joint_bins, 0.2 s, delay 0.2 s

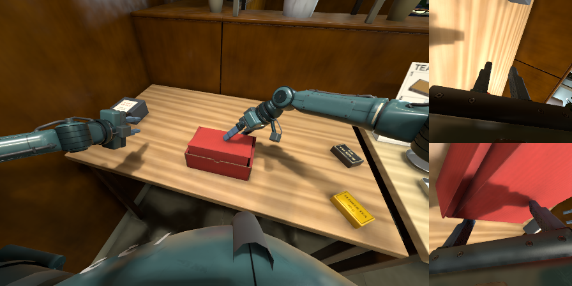R joints 88 22 -104 71 124 -49 -11, 555 7 94, 2 61 -79, -71 57 41, 100. L joints 83 86 -105 120 18 -30 -17, 508 362 134, 86 -10 -51, 50 -6 86, 32. Torso joints 333. Base. Head 9 46. Camera 109 13 502, 69 11 -71, 16 -99 0

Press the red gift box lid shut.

128 128 128 128 128 128 128 231 109 125 143 107 77 147 177 73 128 128 128 128 128 128
